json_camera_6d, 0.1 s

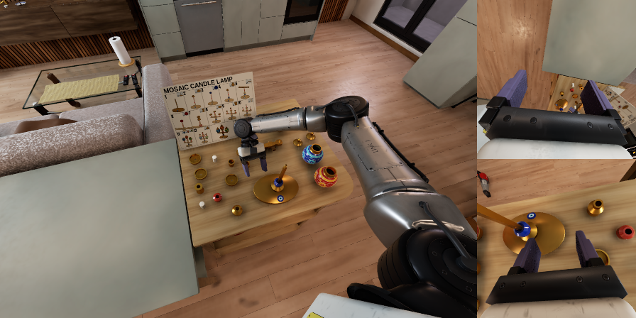R 68 45 719, 23 95 20, -95 26 -17, 62. L -405 232 212, 0 54 84, -35 -79 51, 94. Base. Camera 749, 0 -54 -84
{"right": {"position": [0.068, 0.045, 0.719], "rotation": [0.214, 0.156, -0.964, -0.950, 0.264, -0.168], "gripper": 0.062}, "left": {"position": [-0.405, 0.232, 0.212], "rotation": [-0.937, 0.293, -0.188, -0.348, -0.789, 0.505], "gripper": 0.094}, "base": [0.000, 0.000, 0.000]}

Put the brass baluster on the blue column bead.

{"right": {"position": [0.032, 0.072, 0.711], "rotation": [0.323, 0.127, -0.938, -0.884, 0.393, -0.251], "gripper": 0.062}, "left": {"position": [-0.405, 0.233, 0.212], "rotation": [-0.937, 0.293, -0.188, -0.348, -0.790, 0.505], "gripper": 0.094}, "base": [0.000, 0.000, 0.000]}
